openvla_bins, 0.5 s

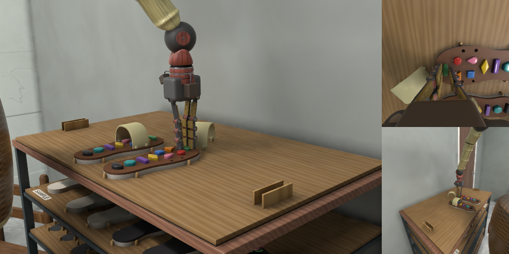R -17 41 1192, 3 97 24, -76 18 -62, 17. Base. Camera 369, -3 -97 -24

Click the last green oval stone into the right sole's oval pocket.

128 121 126 128 128 129 17 128 128 128
